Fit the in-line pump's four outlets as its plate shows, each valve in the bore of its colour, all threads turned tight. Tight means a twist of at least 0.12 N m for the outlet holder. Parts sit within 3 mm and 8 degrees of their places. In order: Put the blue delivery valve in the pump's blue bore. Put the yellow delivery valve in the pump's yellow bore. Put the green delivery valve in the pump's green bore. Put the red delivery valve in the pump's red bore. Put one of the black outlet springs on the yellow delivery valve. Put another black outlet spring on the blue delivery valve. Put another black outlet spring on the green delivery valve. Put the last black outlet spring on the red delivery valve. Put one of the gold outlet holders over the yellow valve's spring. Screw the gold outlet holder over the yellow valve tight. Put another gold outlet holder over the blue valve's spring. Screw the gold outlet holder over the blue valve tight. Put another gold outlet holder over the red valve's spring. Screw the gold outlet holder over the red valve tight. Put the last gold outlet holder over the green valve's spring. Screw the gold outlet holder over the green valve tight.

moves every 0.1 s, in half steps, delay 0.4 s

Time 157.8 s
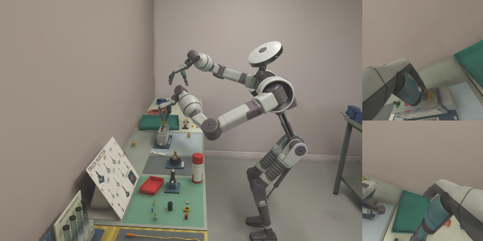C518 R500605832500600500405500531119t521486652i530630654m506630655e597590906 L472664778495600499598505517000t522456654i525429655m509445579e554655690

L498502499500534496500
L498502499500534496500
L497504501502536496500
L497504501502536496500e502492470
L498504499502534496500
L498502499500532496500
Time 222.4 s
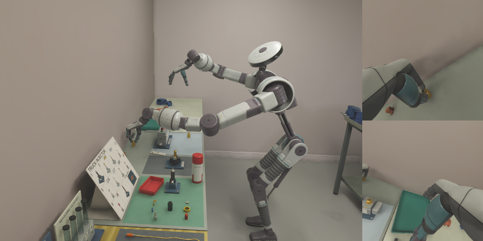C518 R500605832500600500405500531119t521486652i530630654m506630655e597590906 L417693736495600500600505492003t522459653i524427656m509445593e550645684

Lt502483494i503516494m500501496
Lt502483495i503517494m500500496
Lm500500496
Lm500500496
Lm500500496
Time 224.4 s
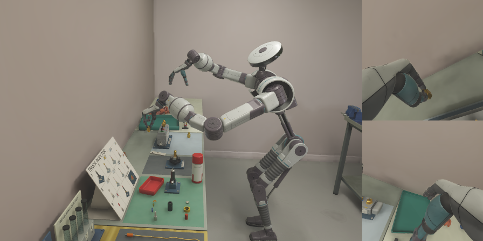C518 R500606832500600500405500531119t521486652i530630654m506630655e597591906 L447665746493600500600507506000t521457653i525430655m509445579e554646669

L551490518499490497500
L528512510499492497500
L511518505499494497500
L504508502
hold
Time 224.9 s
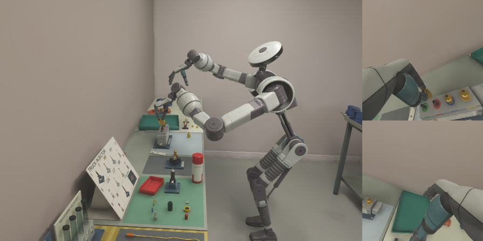C518 R500605832500600500405500531119t521486652i530630654m506630655e597590906 L468654752494600500599506514000t522457653i525430655m509444579e555646666

hold
hold
L500502500
L498506499
L498508499
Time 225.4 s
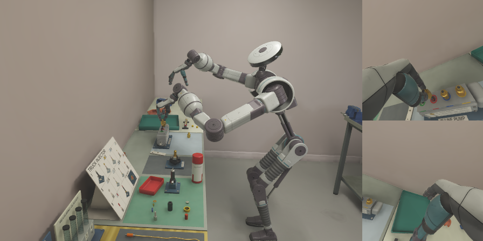C518 R500606832500600500405500531119t521486652i530630654m506630655e597590906 L470656753495600499598505517000t522457653i525430655m509444579e556648667

L500508500
L500506500
L500506500
L500506500
L500508500
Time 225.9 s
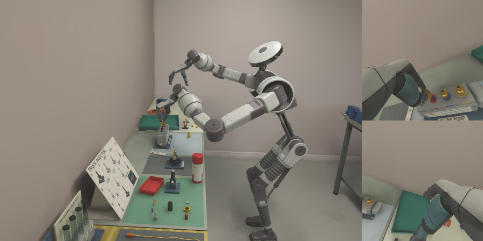C518 R500606832500600500405500531119t521486652i530630654m506630655e597590906 L470657753495600499598505517000t522457653i525430655m509444579e556648667

L500510500
L500510500
L502510501
L500510500
L500510500
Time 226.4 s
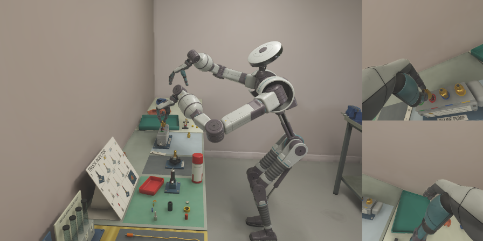C518 R500605832500600500405500531119t521486652i530630654m506630655e597590906 L470659753495600499598505517000t522457653i525430655m509444579e556649667

L500510500
L502510501
L502510501
L500510500t505483495i502516494
L500510500
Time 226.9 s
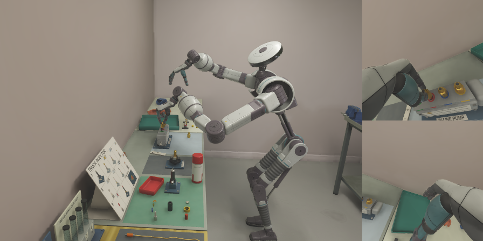C518 R500605832500600500405500531119t521486652i530630654m506630655e597590906 L470662753495600499598505517000t522457653i525430655m509444579e557651667

L500508500
L500504500
hold
hold
L500502500501514498500
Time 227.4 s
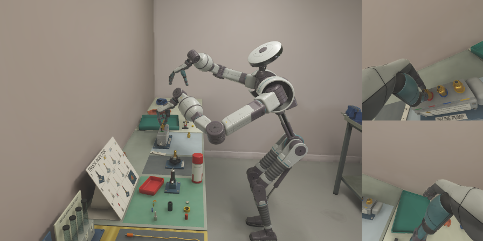C518 R500605832500600500405500531119t521486652i530630654m506630655e597590906 L470665753495600499598505517000t523457653i525430655m509444579e558652667

L498502499501528498500e505492474
L498502499500534496500
L498502499500534496500
L497502501502536496500
L497502501502536496500
L498502499502534496500
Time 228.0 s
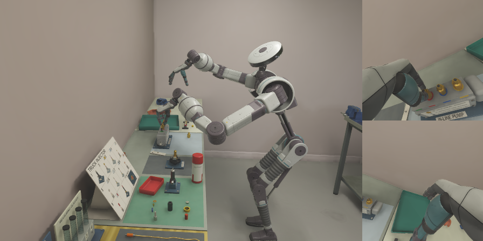C518 R500606832500600500405500531119t521486652i530630654m506630655e597591906 L470665753496600499600505508000t523457653i525430655m509444579e558652665

L499502502502532496500
L499502502502522496500
hold
L500502500
hold
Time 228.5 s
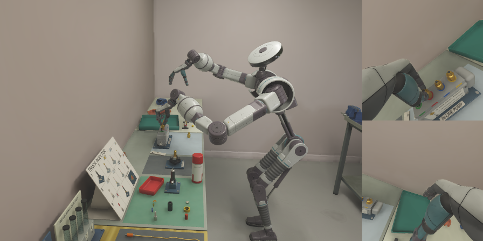C518 R500605832500600500405500531119t521486652i530630654m506630655e597591906 L470664753499600500597501478000t524457653i525430655m509444579e560650659

hold
Lt501491497i501508497
Lt501500500i500501500
Lt500501500i500499500
hold
Lt500501500i500499500
hold
L500502500t500505500i499495500m500500501
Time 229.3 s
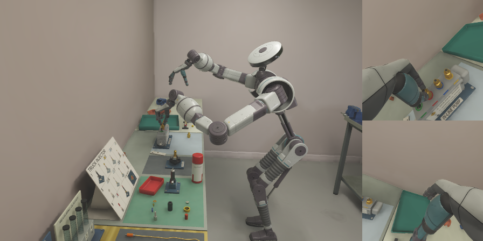C518 R500605832500600500405500531119t521486652i530630654m506630655e597591906 L470664753500600501595500469002t523459654i524428656m509444579e560649658

Lt500508500i499489499m500499504
Lt499509499i498485498m500502508
Lt498509499i498488499m500502510
Lt499505500i499495500
Lt499502500m500500505
L500502496500494500500
L500508489500486500500m500500502
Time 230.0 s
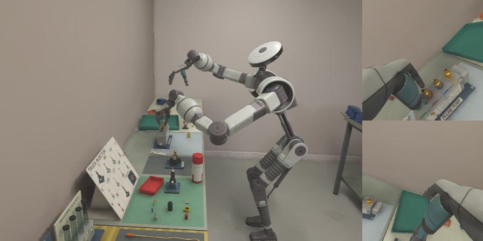C518 R500605832500600500405500531119t521486652i530630654m506630655e597591906 L470665753500600500595500469016t523467653i523417654m509444583e560650658

L501512483500480500500i500501500
L500512480498478499500e505502493
L500512480498478499500e504500495
L499512482499478502500
L510510491500482500500
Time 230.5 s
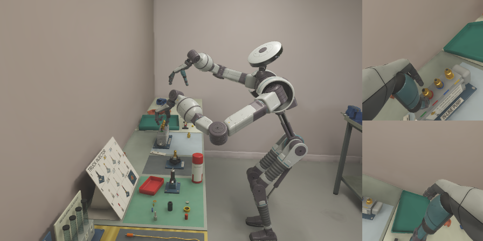C518 R500605832500600500405500531119t521486652i530630654m506630655e597591906 L470665752500600501596500473022t521472653i522412654m509446592e560650658

L525504509
L530500531
L520500548
L502500555
L484502552i501506500
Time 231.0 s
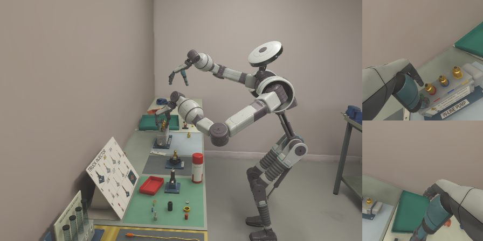C518 R500605832500600500405500531119t521486652i530630654m506630655e597590906 L470668748500600501600500491022t521472653i522413654m509446592e562652657

L468500528i501506500
L460500498i500502500e486486511
L465500470e497486488
L480500450i500499500
L500498445
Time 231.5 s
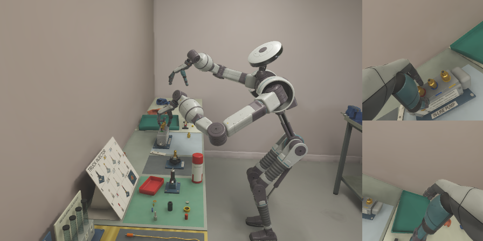C518 R500606832500600500405500531119t521486652i530630654m506630655e597590906 L473669758500600500600500492023t521472653i522412655m509446592e559653665

L517502451t497495500
L533502475t499495500
L540500502t500498500
L534500528
L520500550t500501500
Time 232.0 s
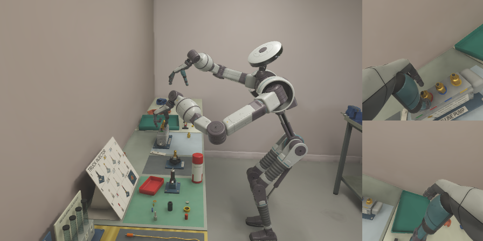C518 R500605832500600500405500531119t521486652i530630654m506630655e597590906 L467668751500600500600500492025t522475653i523413655m509446592e559651662

L500500555t500501500i500501500e480496541
L484502552i501506499e477490542
L469500526i500506499
L461500498i500501500
L465500470
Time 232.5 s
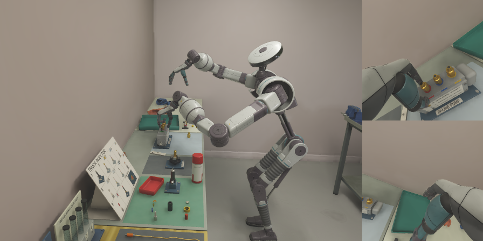C518 R500605832500600500405500531119t521486652i530630654m506630655e597590906 L474668752500600500600500492024t521470653i521407655m509446592e561653660

L478500451
L500500445
L518500449t497495499
L534502473t498495499
L539500502
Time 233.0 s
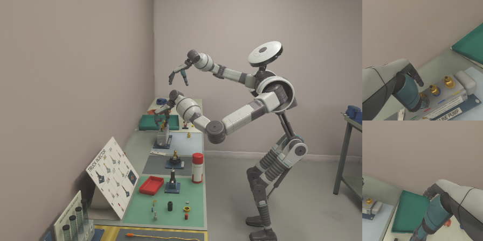C518 R500606832500600500405500531119t521486652i530630654m506630655e597590906 L467669757501600500600499492022t522471653i522413655m509446592e558651666

L533502530t500500501
L520500550t501500500e488500527
L502500555e479494539
L484500552i501506499
L468502528i501506499
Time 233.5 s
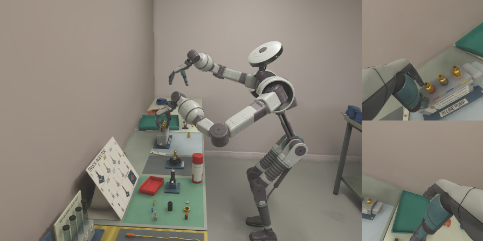C518 R500605832500600500405500531119t521486652i530630654m506630655e597590906 L472669748500600501600500492021t521471653i522413655m509446592e562653657

L460498498i500501500
L465500470
L480500450
L500500445t499500500
L518502449
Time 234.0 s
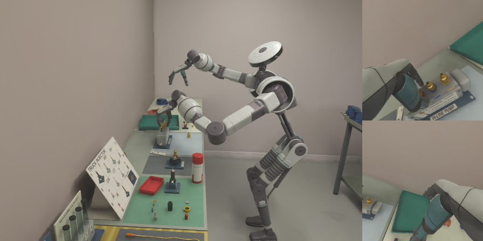C518 R500606832500600500405500531119t521486652i530630654m506630655e597590906 L471669759501600500600499492021t522470653i523413654m509446592e558652666

L532502472t497495500
L539502502t499499500e512504483
L535500530e499502506
L521498551e487502529
L502500555e482500542
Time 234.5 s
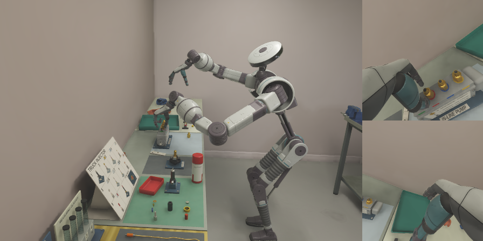C518 R500605832500600500405500531119t521486652i530630654m506630655e597590906 L468669749500600500600500492022t522472653i522413655m509446592e561652660

L482502551
L466500527i501506499
L461500498i500502500
L466500468i499500500
L479500449i500499500
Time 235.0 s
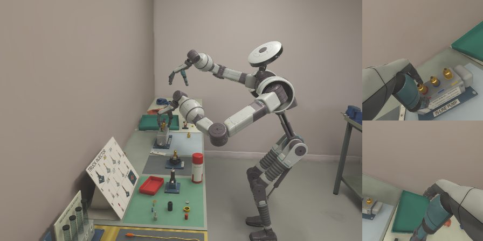C518 R500606832500600500405500531119t521486652i530630654m506630655e597590906 L474669755500600500600500492023t521471653i522409655m509446592e560653662

L500500445
L518502449t497495499
L533502475t499495499
L540502502t500499500e510506482
L535500530e498502505
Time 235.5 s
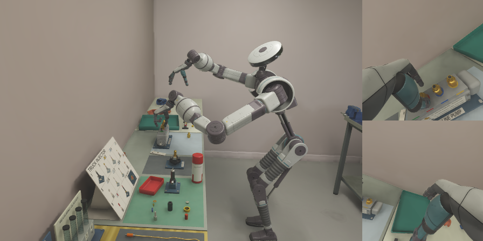C518 R500606832500600500405500531119t521486652i530630654m506630655e597590906 L467669754501600500600499492026t524475654i522413655m509446592e558651664

L520500550
L500500555i500501500
L484502552i501506499
L469500526i500506499
L461498498i500502500
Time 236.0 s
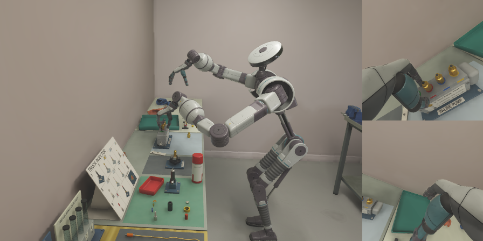C518 R500606832500600500405500531119t521486652i530630654m506630655e597590906 L474669750500600500600500492022t521471653i522412655m509446592e562653658

L465500470i500500501
L478500451i500499500
L500500445
L518502449e522500450
L523502468t498495499
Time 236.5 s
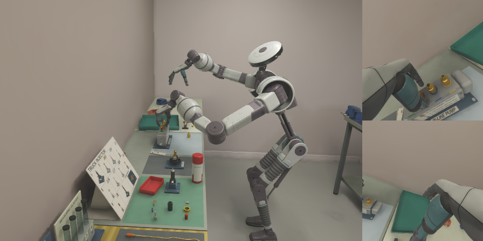C518 R500606833500600500405500531119t521486652i530630654m506630655e597590906 L469669759501600500600499492021t521471653i522414654m509446592e558652666

L515502485t500498500
hold
hold
Lt500501500
L501500503
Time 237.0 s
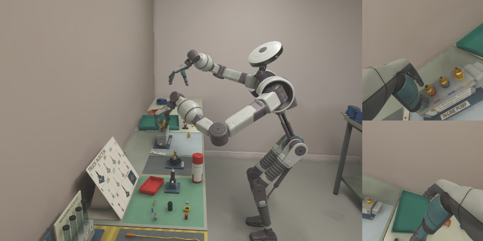C518 R500605832500600500405500531119t521486652i530630654m506630655e597590906 L469669747500600500600500492022t521471653i523413654m509446592e562651658

L515500511
L529498524
L526500540
L512500553
L491500555500500500500
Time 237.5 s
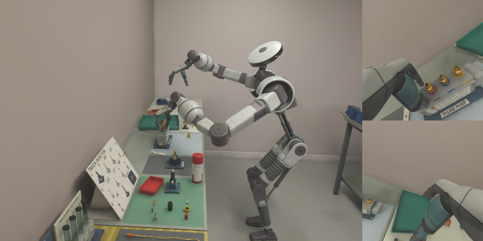C518 R500605832500600500405500531119t521486652i530630654m506630655e597590906 L470669747500600500600500492021t521471653i522413654m509446592e562652657

L477502542i501507500
L462500512
L462500483i500501500
L473498458i500499500e501486477
L488500447
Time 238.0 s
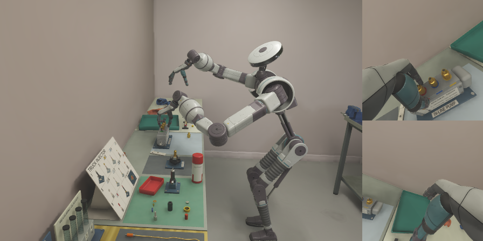C518 R500605832500600501405500531119t521486652i530630654m506630655e597590906 L473669757500600500600500492023t521471653i522411655m509446592e560653663

L508500447t498498500
L525502458t497494499
L536502487
L539500515t500499500
L530500541498500499500
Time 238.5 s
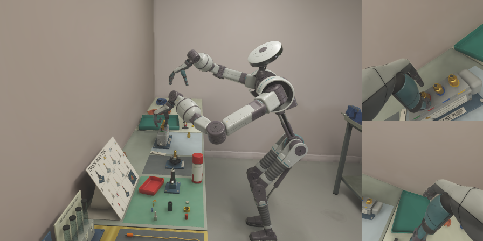C518 R500605832500600500405500531119t521486652i530630654m506630655e597590906 L467669753500600500600500492027t524476654i523413655m509446592e559651663

L511500555
L491502555
L475502542i501507499
L462500512e485486520
L462498483i500501500
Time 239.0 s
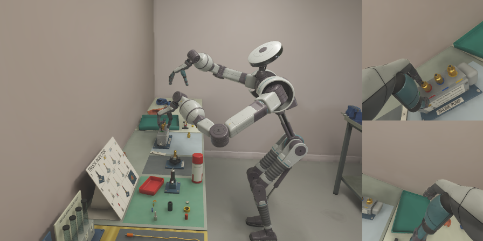C518 R500605832500600500405500531119t521486652i530630654m506630655e597590906 L474669751499600500600501493023t521471653i522409655m509446592e562653659

L473498458
L488500447
L508502447
L525502458t497494499
L536502487
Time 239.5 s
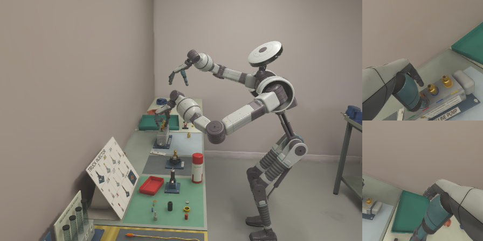C518 R500606832500600500405500531119t521486652i530630654m506630655e597590906 L468669758500600499600500492021t521471653i523414655m509446592e558651666

L539500515t500499500
L528500541e493502516
L512500553
L491500555
L476500544i501507499
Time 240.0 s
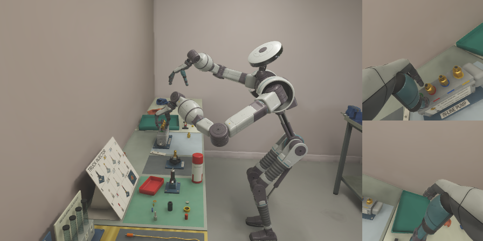C518 R500605832500600500405500531119t521486652i530630654m506630655e597590906 L471669748500600500600500492021t521471653i523413655m509446592e562652658

L462498512
L462500483i500501500
L473500458i500499500
L488500447
L508500447
